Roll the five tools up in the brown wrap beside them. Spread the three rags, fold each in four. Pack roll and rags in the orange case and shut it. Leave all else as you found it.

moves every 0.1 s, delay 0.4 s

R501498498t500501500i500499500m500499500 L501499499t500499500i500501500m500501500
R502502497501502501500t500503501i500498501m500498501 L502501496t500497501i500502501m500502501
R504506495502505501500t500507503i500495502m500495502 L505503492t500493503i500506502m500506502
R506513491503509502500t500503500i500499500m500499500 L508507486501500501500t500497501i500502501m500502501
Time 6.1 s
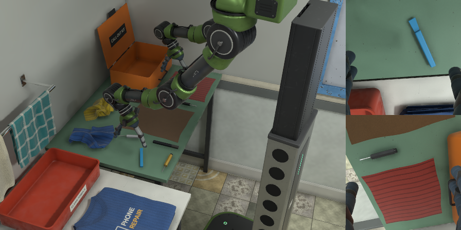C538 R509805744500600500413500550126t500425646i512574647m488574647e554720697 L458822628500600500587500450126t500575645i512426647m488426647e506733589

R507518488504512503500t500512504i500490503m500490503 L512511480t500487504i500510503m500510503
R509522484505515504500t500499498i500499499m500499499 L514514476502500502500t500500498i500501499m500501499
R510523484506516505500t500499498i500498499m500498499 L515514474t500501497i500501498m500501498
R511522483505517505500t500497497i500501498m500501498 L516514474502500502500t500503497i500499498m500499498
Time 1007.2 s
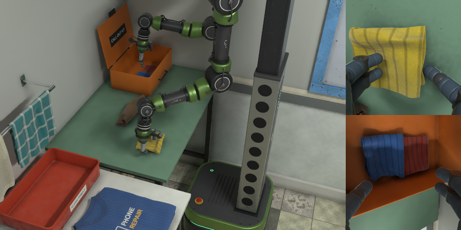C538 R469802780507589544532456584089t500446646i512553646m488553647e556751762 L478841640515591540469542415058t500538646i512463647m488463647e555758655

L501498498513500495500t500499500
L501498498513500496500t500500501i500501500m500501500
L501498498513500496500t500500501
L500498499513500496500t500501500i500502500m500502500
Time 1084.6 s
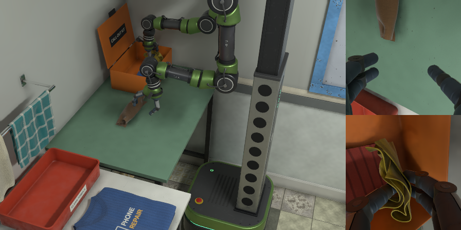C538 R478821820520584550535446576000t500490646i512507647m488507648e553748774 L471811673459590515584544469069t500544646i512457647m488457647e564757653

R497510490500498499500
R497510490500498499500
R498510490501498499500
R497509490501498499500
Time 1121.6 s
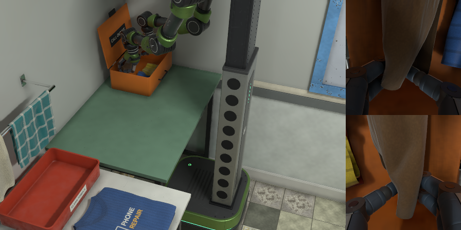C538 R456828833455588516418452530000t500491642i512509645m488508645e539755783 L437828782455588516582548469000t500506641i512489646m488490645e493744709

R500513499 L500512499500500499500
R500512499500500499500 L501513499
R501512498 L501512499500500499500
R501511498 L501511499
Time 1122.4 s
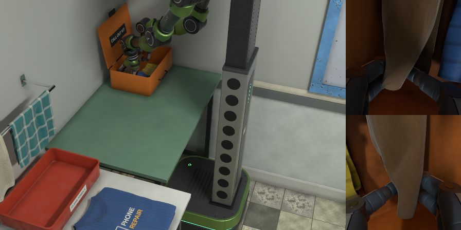C538 R456838833457589516417454530000t500491642i512509645m488508645e535754785 L437838782457589516583546469000t500506641i512489646m488490645e489738715

hold
hold
hold
R500499499
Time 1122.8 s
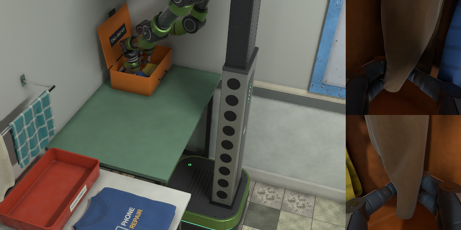C538 R456841833457589516417454530000t500491642i512509645m488508645e534753786 L437841783457589516583546469000t500506641i512489646m488490645e485733720

hold
L501498498
L501498497
hold
L501498497500500500500
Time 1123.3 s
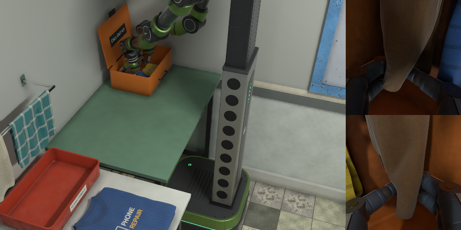C538 R456841833457589516417454531000t500491642i512509645m488508645e534753786 L437841782457589516583546469000t500506641i512489646m488490645e486734720

hold
hold
hold
hold
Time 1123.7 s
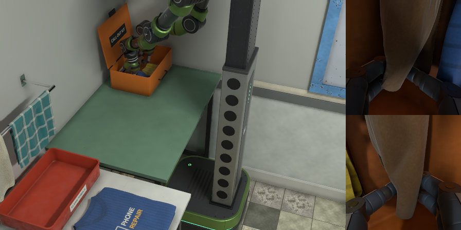C538 R456841832457589516417454531000t500491642i512509645m488508645e534753786 L437841782457589516583546469000t500506641i512489646m488490645e486735719

Rt500516492i500486493m500486494 Lt500486493i500516493m500515493
R501500499t500507497i500494497m500495497 Lt500495498i500508496m500507497
Rt500496502i500504501m500504501 Lt500507503i500498500m500497500
Rt500492503i500508501m500508501 Lt500511504i500495501m500494501
R501499499499500500500t500490504i500508502m500508502 L501499499t500512504i500494501m500493501
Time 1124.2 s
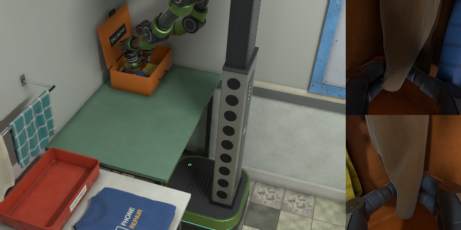C538 R456841832457589516417454531000t500491642i512509645m488508645e534753786 L437841782457589516584546469000t500506641i512489646m488490645e486735719

Rt500494502i500505501m500505501 Lt500507502i500496501m500496501
Rt500496500i500504500m500504500 L501499499t500504501i500496501m500496501
Rm500503500 Li500497500
Rt500498500i500502500m500502500 L501499498t500501500i500498500
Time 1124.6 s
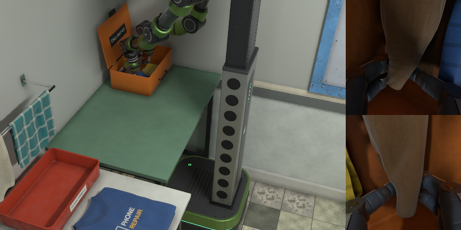C538 R456842833457589516417454530007t500488644i512512646m488512645e534753786 L437841782457589516584546469007t500512644i512487646m488487645e486735719

Rt500498500
Rt500495500i500503500m500503500 Lt500504500i500497500m500497500
hold
Rt500495500 Lt500505500i500498500
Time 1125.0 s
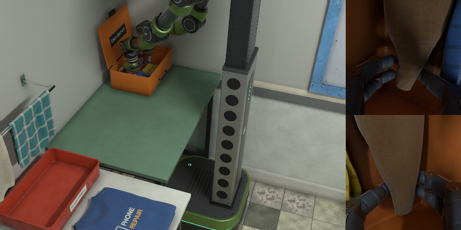C538 R456842833457589515417454531020t500481645i512518646m488518646e534753786 L437841782457589516584546469020t500519646i512482647m488482647e486734719

Rt500496501
Rt500493501i500503500m500503500 Lt500507500i500497500m500497500
Rm500502500
R502500499t500493501 L502499497t500507501i500498500m500498500
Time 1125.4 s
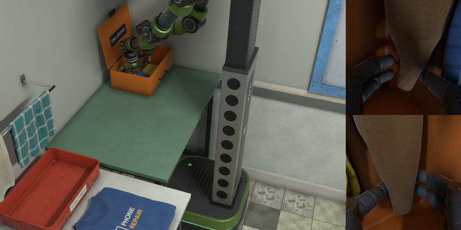C538 R456841833457589515417454531025t500479645i512521646m488521646e534753786 L437841782457589516584546469024t500521645i512479647m488479647e486734719

hold
Rt500491501i500502500m500503500 Lt500508502i500498500m500498500
R502500498t500490502i500502500 Lt500509502
R502499499t500487502i500504500m500505500 L502499497t500512501i500496500m500496500
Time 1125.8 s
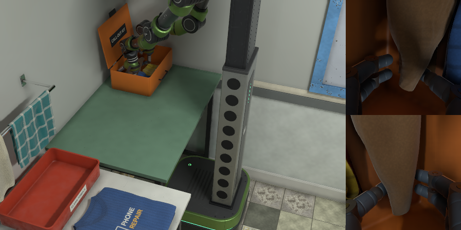C538 R455841833457589515417454531030t500476645i512523646m488523646e534753786 L437841782457589516583546469030t500524644i512477647m488477647e486735719

R503499499 L502499497t500512501
R503499499t500485501i500505500m500505500 L502499496t500514501i500495500m500495500
R504499498t500486501m500503500 L503499496t500513501
R503499499t500484500i500505500m500506500 L503499496t500514501i500495500m500495500
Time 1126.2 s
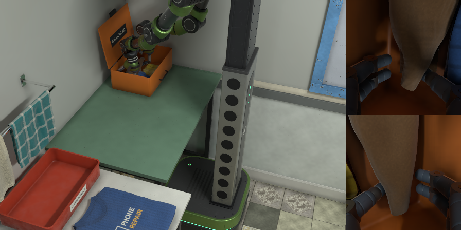C538 R455841833457589515417454531034t500474645i512525646m488525646e534753786 L437841782457589516583546469033t500526645i512475647m488475647e486735718

R503498499t500485500i500505500m500506500 L502498496t500514501i500495500m500495500
R503496499t500486500i500505500 L502496495i500495500m500495500
R503493500i500505500m500505500 L501493495t500511500
R502489501t500494500i500501500m500501500 L500490494t500508500i500496499m500496499
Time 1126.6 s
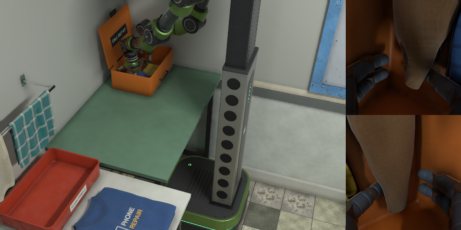C538 R456840833457589515417454531044t500468645i512529646m488529646e534753786 L437840782457589516583546469044t500532645i512471647m488471647e487736717

R502486501t500510499i500494499m500494499 L499486494t500504500i500498500m500498500
R502483500t500524497i500486498m500486498 L500483494t500494500i500499500m500499500
R502483499t500531493i500480495m500480495 L501482496t500491500
R502482499t500499501i500505501m500505501 L502482496t500491500
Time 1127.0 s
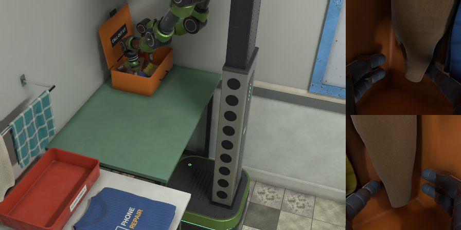C538 R457839833457589515416455531061t500456645i512534646m488534646e535754786 L437839781457589516584545469059t500542646i512467647m488467647e489739715

R503481499501500500500 L503481497i500501500m500501500
R503480498501500501500 L503480497500500501500
R504480497 L504480498500500502500
R505479496501500502500 L505480497501500502500i500501500m500501500
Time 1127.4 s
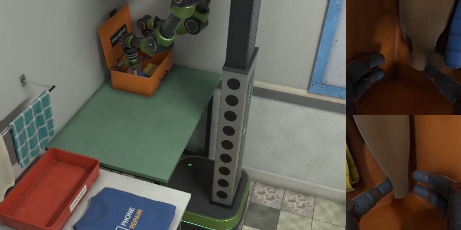C538 R457833833457589515417454531021t500481641i512519644m488519643e537754785 L437833779457589516584546469055t500538646i512466647m488466647e492743710

R505479496501500503500 L506479497501500503500
R506479496501500503500m500501500 L506479496501500503500
R506480496501500503500 L507479496501500503500
R507480495501500503500 L507480496501500503500
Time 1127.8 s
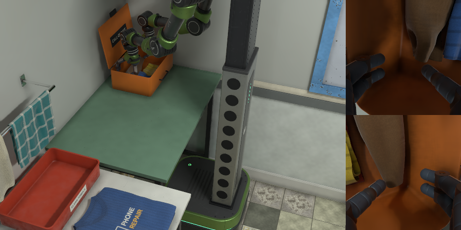C538 R458826833456589516417454531049t500466645i512532647m488532646e540755783 L438826779456588516583547469051t500534646i512466647m488466647e494745706

R508481495501500503500 L508481496501500503500
R508481495501500503500 L508482496501500503500
R509483494501500503500 L509482495501500503500
R509483494501500503500 L509483494501500503500
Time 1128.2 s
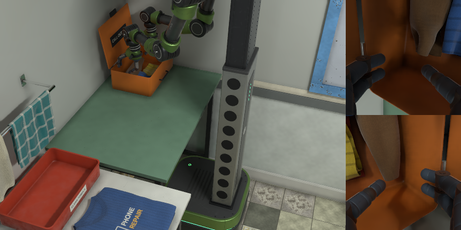C538 R460819832453587517419450530049t500466645i512532647m488533646e544756781 L440819778453587517581550470050t500534646i512467647m488467647e498748702

R509484494501500503500 L510484494501500503500
R509485494502500503500 L510486494501500503500
R510486494502500503500 L510486495501500504500
R510487494501500503500 L510487495501500504500
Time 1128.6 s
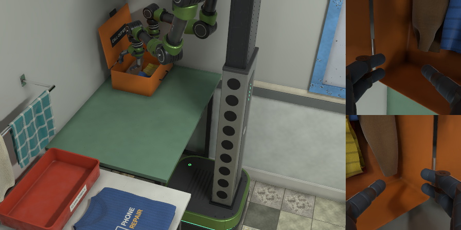C538 R463813830450585518420447529049t500466645i512532647m488533646e548757778 L443813777450585518580553470050t500534646i512467647m488467647e501751698

R510488495501500503500 L509488494501500503500
R508491496 L507491495501500502500
R504494497501500502500
L502497499
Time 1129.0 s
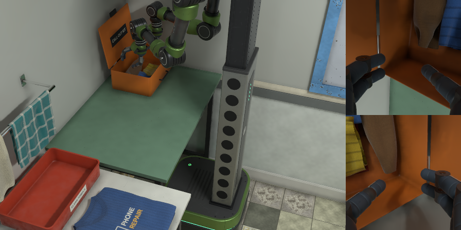C538 R466808829447583520422444528049t500466645i512532647m488533646e553758775 L446807775447582519577557471050t500534646i512467647m488467647e505752695

R500499499 L501499499
R500499499500500500500
R501499499
R501499499
